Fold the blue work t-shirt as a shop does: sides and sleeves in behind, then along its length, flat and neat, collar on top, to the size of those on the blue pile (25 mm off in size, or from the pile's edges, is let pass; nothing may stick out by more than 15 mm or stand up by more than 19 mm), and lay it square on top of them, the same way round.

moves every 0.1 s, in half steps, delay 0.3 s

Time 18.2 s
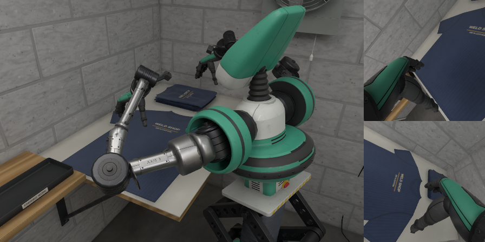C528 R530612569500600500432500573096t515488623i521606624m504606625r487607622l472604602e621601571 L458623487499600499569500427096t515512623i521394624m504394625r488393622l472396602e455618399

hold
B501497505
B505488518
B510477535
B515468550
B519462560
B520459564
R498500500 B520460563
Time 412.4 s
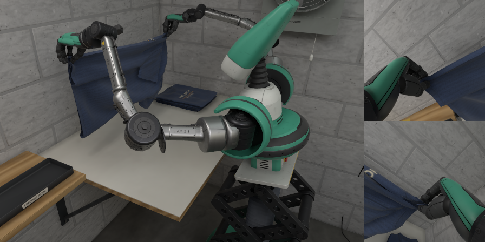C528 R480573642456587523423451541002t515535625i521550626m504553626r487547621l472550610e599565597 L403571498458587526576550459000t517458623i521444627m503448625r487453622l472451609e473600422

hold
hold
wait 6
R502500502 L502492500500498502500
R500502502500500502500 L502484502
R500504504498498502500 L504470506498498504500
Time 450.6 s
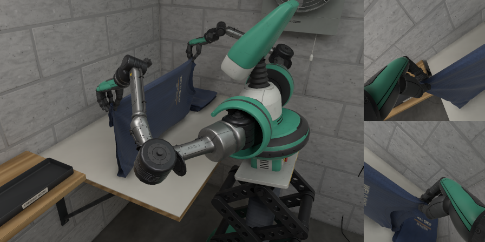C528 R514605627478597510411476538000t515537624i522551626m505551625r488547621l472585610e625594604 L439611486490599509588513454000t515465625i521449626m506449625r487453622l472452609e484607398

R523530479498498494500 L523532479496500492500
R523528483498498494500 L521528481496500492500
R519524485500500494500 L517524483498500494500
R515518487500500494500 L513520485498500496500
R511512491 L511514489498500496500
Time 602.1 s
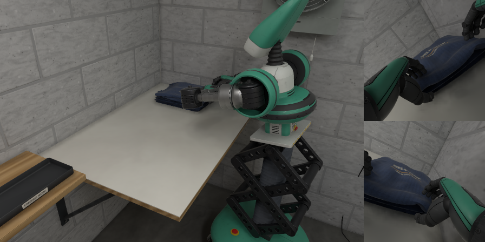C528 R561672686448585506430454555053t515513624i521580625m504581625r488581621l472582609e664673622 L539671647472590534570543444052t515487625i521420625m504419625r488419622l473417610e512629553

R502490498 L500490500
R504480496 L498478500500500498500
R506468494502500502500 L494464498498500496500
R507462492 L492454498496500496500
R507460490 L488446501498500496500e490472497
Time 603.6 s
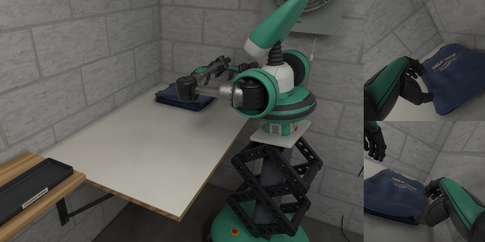C528 R564653682446584508432451554053t515513624i521580625m504581625r488581621l472582609e665671626 L527643650485596526574528439052t515487625i521420625m504420625r488419622l473417610e507616550

L447470523496500492500
L459478519498500494500
L473486512498500496500
L486492507
hold
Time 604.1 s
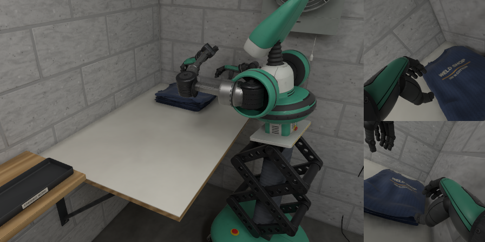C528 R564653682446584508432451554053t515513624i521580625m504581625r488581621l472582609e665671626 L513635656493598520576518438052t515487625i521420625m504420625r488419622l473417610e508612551

hold
hold
L490502507e502494502
L479504517500500498500e504492506
L470506528498500496500
L462508534
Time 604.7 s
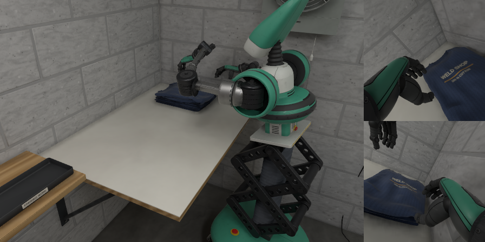C528 R564653682446584508432451554053t515513624i521580625m504581625r488581621l472582609e665671626 L512634656494598519576517437052t515487625i521420625m504420625r488419622l473417610e508611552

L458504539498500498500
L458506537498500496500
L460506536
L460506536500500498500
L468504530500500498500e526482528
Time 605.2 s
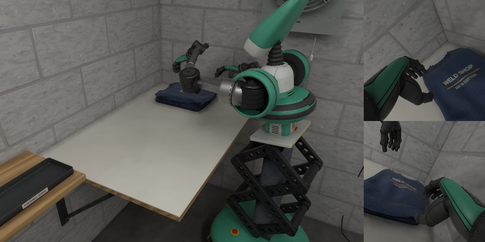C528 R564653682446584508432451554053t515513624i521580625m504581625r488581621l472582609e665671626 L503636664496598517577514437052t515487625i521420625m504420625r488419622l473417610e512610557

L475502522e519476521
L485500511500500500500
hold
hold
hold
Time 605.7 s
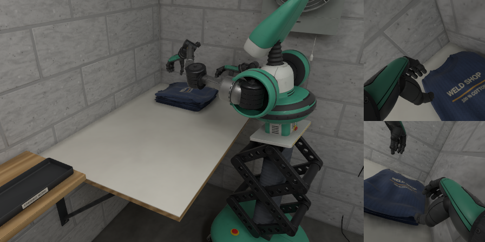C528 R564653682446584508432451554053t515513624i521580625m504581625r488581621l472582609e665671626 L494637673500599515577510437052t515487625i521420625m504419625r488419622l473417610e519606565

Lt516493501i501489500m500496501r500499500
Lt542471493i502471495m500484502r499489500l498497499
Lt553448477i504449481m500449493r498467497l495487496
Lt537433460i505451475m500442484r496448485l490472487
Lt504435454i503471482m500453480r496453480l490469482
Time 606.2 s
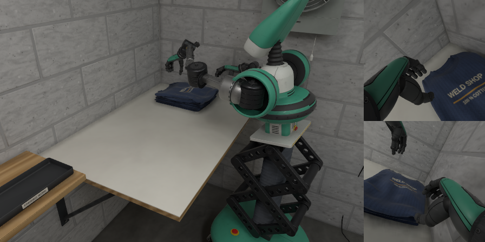C528 R564653682446584508432451554053t515513624i521580625m504581625r488581621l472582609e665671626 L493638673500599515577510437052t518486625i521418625m504419626r488419622l473417610e519606565

Lt486456469i502490491m500478485r498474484l493475482
Lt487480486i501494493m500490491r499490491l497486488
Lt491493496m500493493r499493493l499494493
Lt495498500i500496496l499498497
L502504500502502502500i500499499
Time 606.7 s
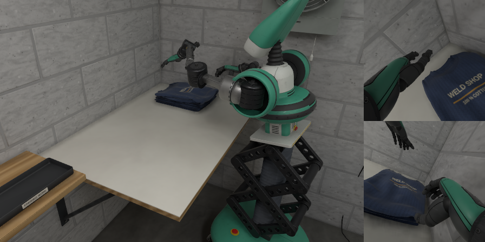C528 R564653682446584508432451554053t515513624i521580625m504581625r488581621l472582609e665671626 L493638673500599515577510437030t565403577i526362602m504354609r483362605l462384592e519606565

L504510502502504504500l500501501e491500491
L506520502504508504500l499498497
L508528502506512506500
L510536503509516509500
L512544503509518511500
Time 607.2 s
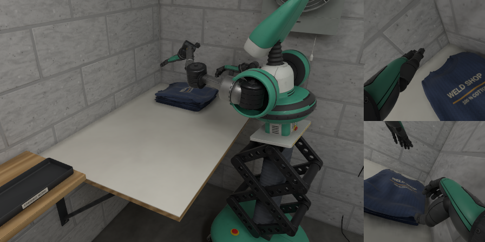C528 R564653682446584508432451554053t515513624i521580625m504581625r488581621l472582609e665671626 L494639673498599516576512436029t555396575i527357597m504347602r482355598l461380589e518606565

L512548501511518511500
L512550501511520511500
L512550501511522511500
L512550501513522513500e487528477
L510548501513520513500
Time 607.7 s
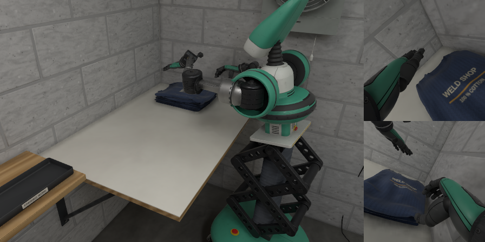C528 R564653682446584508432451554053t515513624i521580625m504581625r488581621l472582609e665671626 L496649674493597524564523427029t555396575i527357597m504347602r482355598l460380589e513613559

L508546502511520511500
L506548500511520511500
L506544500513522513500
L504544498513522513500
L502544498511520511500
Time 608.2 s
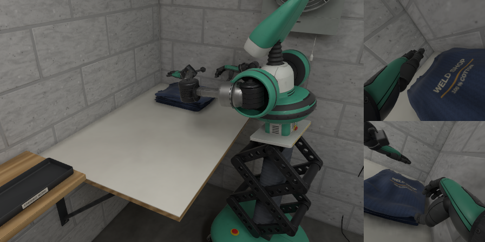C528 R564653682446584508432451554053t515513624i521580625m504581625r488581621l472582609e665671626 L499662675487592536545538419029t555396575i527357597m504347602r482355598l460380589e510621553

L502544498506512508500
L500540500
L500536500
L500532500
L500528500
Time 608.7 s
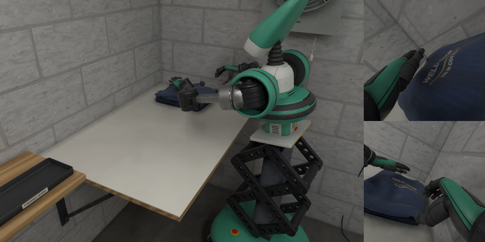C528 R564653682446584508432451554053t515513624i521580625m504581625r488581621l472582609e665671626 L500674676485587547526550417029t555396575i527357597m504347602r482355598l460380589e510631549

L502522500
L500516498
L500510500
L500504500e498496502
hold
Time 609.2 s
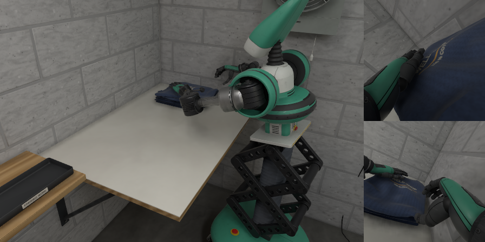C528 R564653682446584508432451554053t515513624i521580625m504581625r488581621l472582609e665671626 L500682676485587548526550417029t555396575i527357597m504347602r482355598l460380589e513636549

hold
hold
hold
L500504500
L500508500
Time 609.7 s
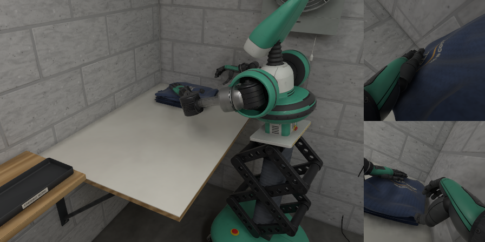C528 R564653682446584508432451554053t515513624i521580625m504581625r488581621l472582609e665671626 L500684676485587548526550417029t555396575i527357597m504347602r482355598l460380589e513636550

hold
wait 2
L500504500
L500508500
hold
hold
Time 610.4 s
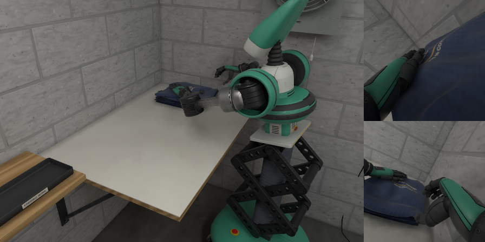C528 R564653682446584508432451554053t515513624i521580625m504581625r488581621l472582609e665671626 L500685676485587548526550417029t555396575i527357597m504347602r482355598l460380589e513637550

hold
hold
L502504500
L500506500
L500504500
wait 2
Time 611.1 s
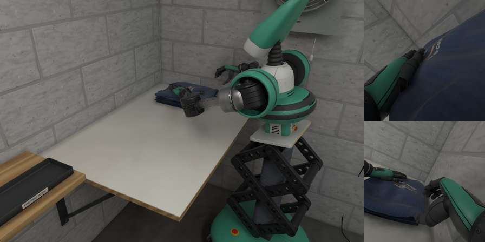C528 R564653682446584508432451554053t515513624i521580625m504581625r488581621l472582609e665671626 L500686676485587548526550417029t555396575i527357597m504347602r482355598l460380589e514638550

hold
L500506498
L500510498
L500508500
hold
hold
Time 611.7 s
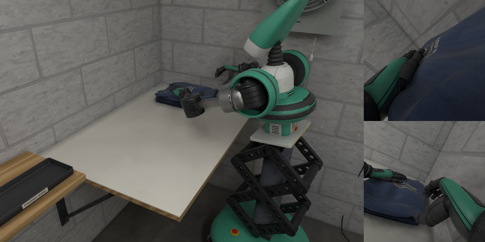C528 R564653682446584508432451554053t515513624i521580625m504581625r488581621l472582609e665671626 L500688675485587548526550417029t555396575i527357597m504347602r482355598l460380589e514638550

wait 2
L500504500
L500506500
L500506500
Ll500497496
Lt501500500l500497495
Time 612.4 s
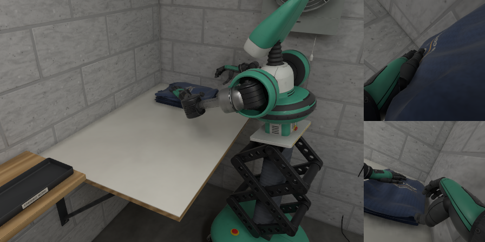C528 R564653682446584508432451554053t515513624i521580625m504581625r488581621l472582609e665671626 L500689676485587548526550417029t555396575i527357597m504347602r482355598l460380589e515639550

Ll500497495
Lt501500499l499497495
Lt501500499l500500499
L500502498t500500499l500501500
L500504498
L500504500l499497495
Lt500500501l499496494
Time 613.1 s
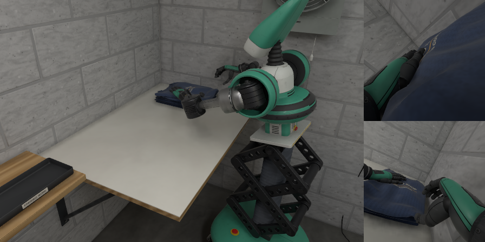C528 R564653682446584508432451554053t515513624i521580625m504581625r488581621l472582609e665671626 L500689676485587548526550417029t556396574i527357597m504347602r482355598l461379587e515640550

Ll499495493
Ll499496494
Ll499499497
Lt501500500l499499496
L500496500l500500499
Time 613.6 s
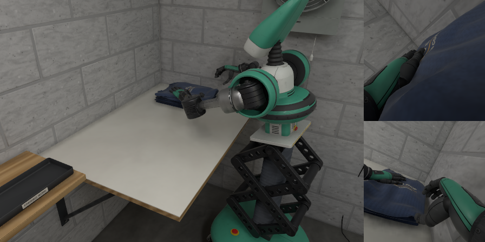C528 R564653682446584508432451554053t515513624i521580625m504581625r488581621l472582609e665671626 L500690676485587548526550417029t556396574i527357597m504347602r482355598l461378587e515640550

L502484500l500499498
L504468502l500499500
L506454504t499500500l500500501
L508446504500502500500l500501501
L508444502
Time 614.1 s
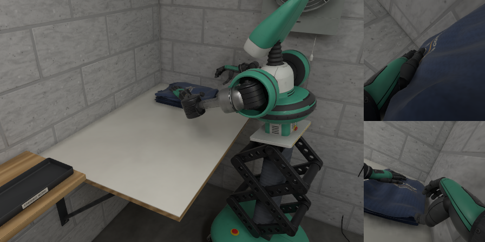C528 R564653682446584508432451554053t515513624i521580625m504581625r488581621l472582609e665671626 L500688676485587548526550417030t557396574i527357597m504347602r482355598l460377584e515639550

L506448502e486468499
L506458502e490472501
L504472502e494482500
Le498492500
hold
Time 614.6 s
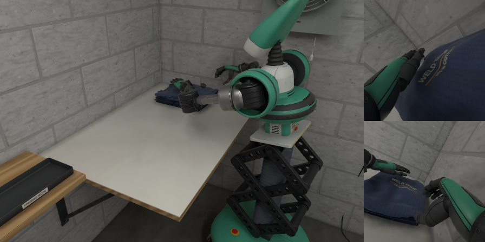C528 R564653682446584508432451554053t515513624i521580625m504581625r488581621l472582609e665671626 L502674676485587548525550417030t556396574i527357597m504347602r482355598l460377585e511632549

hold
L502498500
L502498504
L505500510
L509502519
L516504529
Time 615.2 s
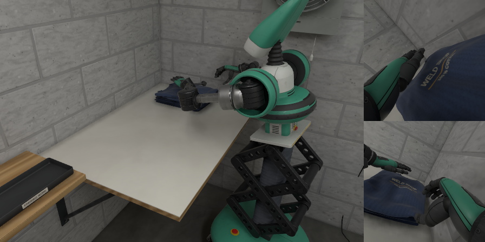C528 R564653682446584508432451554053t515513624i521580625m504581625r488581621l472582609e665671626 L502672677485587548525550417030t556396574i527357597m504347602r482355598l460377585e510630549

L520508539
L521512543
L519514541
L518516537
L514518531
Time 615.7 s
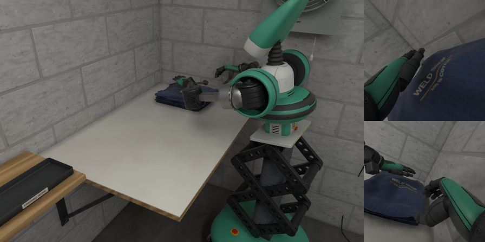C528 R564653682446584508432451554053t515513624i521580625m504581625r488581621l472582609e665671626 L506673684486587547525550417030t556396574i527357597m504347602r482355598l460377585e515630556

L511520523
L507522514
L502524504
L500524500502502500500
L500530500
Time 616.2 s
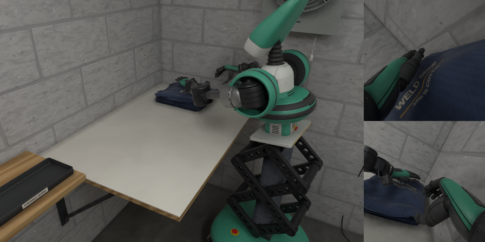C528 R564653682446584508432451554053t515513624i521580625m504581625r488581621l472582609e665671626 L510679693486587547525549417030t556396574i527357597m504347602r482355598l460377585e526631566

L500532500
L500530500
L500526500
L500516500
L500510498
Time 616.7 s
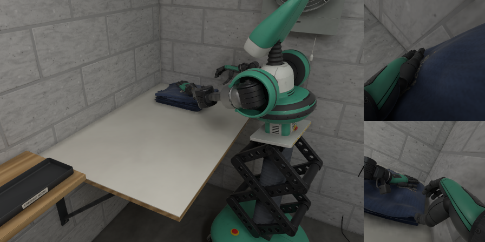C528 R564653682446584508432451554053t515513624i521580625m504581625r488581621l472582609e665671626 L510687693486587548525550417030t556396574i527357597m504347602r482355598l460377585e531635568

hold
L500502500
hold
Lt499499500
hold
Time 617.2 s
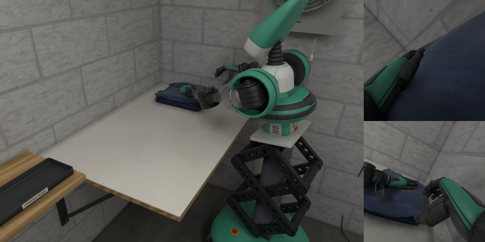C528 R564653682446584508432451554053t515513624i521580625m504581625r488581621l472582609e665671626 L510690693486587548525550417030t556396574i527357597m504347602r482355598l460377585e534636569

hold
hold
Lt501501500
hold
L500498500t500500501
L500492500
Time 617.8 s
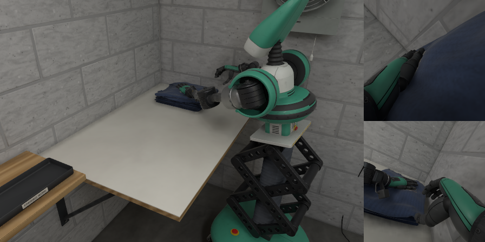C528 R564653682446584508432451554053t515513624i521580625m504581625r488581621l472582609e665671626 L510690693486587548525550417029t555396574i527357597m504347602r482355598l460377585e534636569

L500486500
L500476498
L500466496e471484488
L502458496e467478488
L500454496498498500500
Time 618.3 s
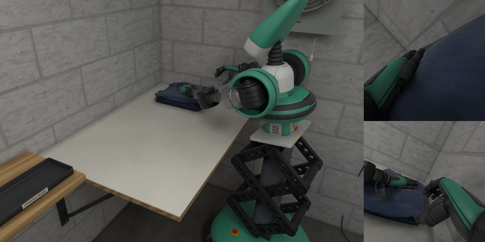C528 R564653682446584508432451554053t515513624i521580625m504581625r488581621l472582609e665671626 L510689693486587548525550417029t555396575i527357597m504347602r482355598l460377585e533636569

L500452496496494496500
L498452494494488492500
L496450492491486491500
L493450490491486491500
L493450488489486491500
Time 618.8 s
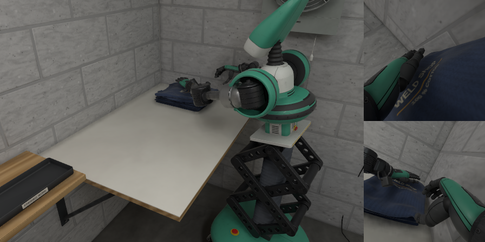C528 R564653682446584508432451554053t515513624i521580625m504581625r488581621l472582609e665671626 L510678692486587547527549417029t555396575i527357597m504347602r482355598l460377585e525631566

L491450487489484491500
L487448485489484489500e490462501
L485452483489484489500
L483450481491486491500
L483450479491486491500
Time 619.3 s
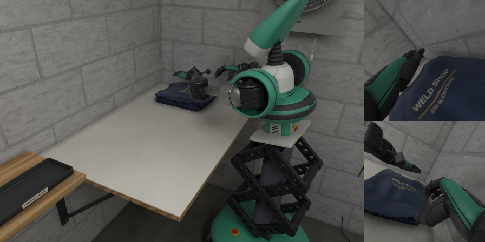C528 R564653682446584508432451554053t515513624i521580625m504581625r488581621l472582609e665671626 L508665689488592537542539418029t555396575i527357597m504347602r482355598l460377585e522623566

L481448477489484491500e494460498
L480452475489484491500e494450498
L478450475489486491500
L476454473491486491500
L478460475491488491500
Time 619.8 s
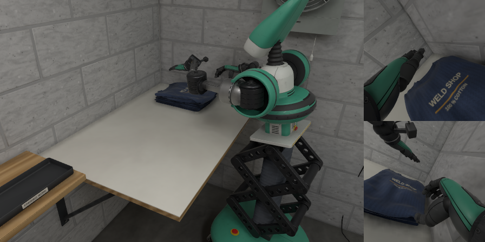C528 R564653682446584508432451554053t515513624i521580625m504581625r488581621l472582609e665671626 L504652683492596527557527422029t555396575i527357597m504347602r482355598l460377585e519614565

L483468481494490492500
L489476487496494496500
L493486490496496498500
L498494496
hold
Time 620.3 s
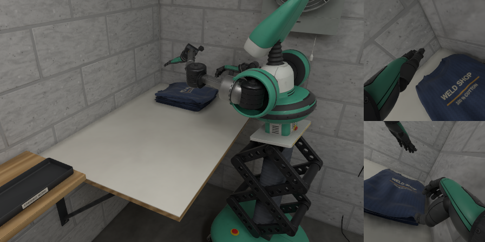C528 R564653682446584508432451554053t515513624i521580625m504581625r488581621l472582609e665671626 L499640676498598519568516428029t555396575i527357597m504347602r482355598l460377585e518606564

hold
L510496493
L523494485
L536494474
L546492467e474492470
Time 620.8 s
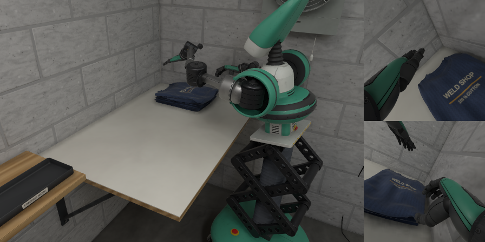C528 R564653682446584508432451554053t515513624i521580625m504581625r488581621l472582609e665671626 L498639675498598517569514429029t555396575i527357597m504347602r482355598l460377585e518605564

L552492465500500500500e476490471
L554492465e480492473
L554490463500500500500e485492479
L554490463e487492481
L552490465
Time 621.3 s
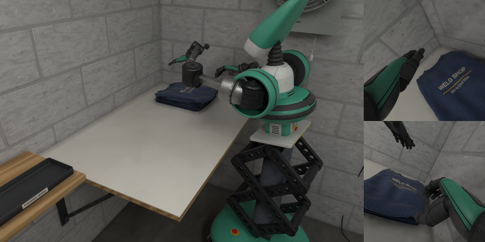C528 R564653682446584508432451554053t515513624i521580625m504581625r488581621l472582609e665671626 L508637668498598518569515429029t555396575i527357597m504347602r482355598l460377585e512603558

L550492467
L540492473
L529494480
L515496489
hold
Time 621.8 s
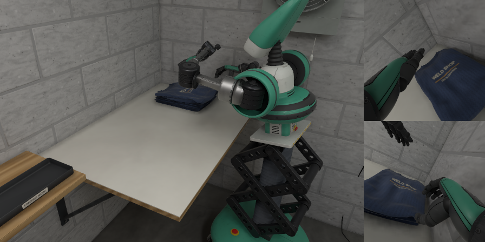C528 R564653682446584508432451554053t515513624i521580625m504581625r488581621l472582609e665671626 L522634659497598519569516430029t555396575i527357597m504347602r482355598l460377585e509602553

hold
hold
R500498498502500502500t500497500i500503500m500503500r500503500l500504500 L502498492
R500494494502498502500t500492500i500509500m500508500r500508500l501506500 L499496484502500502500
R499492490t500487500i500514500m500513500r500514500l501510498 L498496474
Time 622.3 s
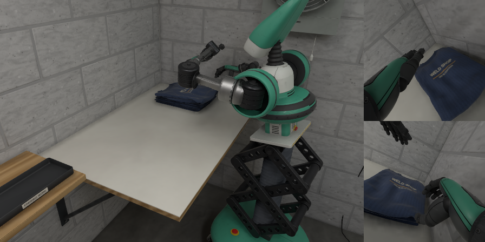C528 R564653682446584508432451554053t515513624i521580625m504581625r488581621l472582609e665671626 L525634656497598519569515430029t555396575i527357597m504347602r482355598l460377585e508602552

R497490486500496502500t500483500i500516500m500516500r500517500l500511496 L498494466502500502500
R497488484502494502500t500482499i500513500m500518500r500516500l500513495 L496494460
R497488484502494502500i500509500r500509500l499510495 L495492458500500502500e484492467
R497488484502494502500i500505500r500507500l500506497 L495492458502500504500e484488463
R497486484502494502500i500504499l500503498 L497492458e486496467
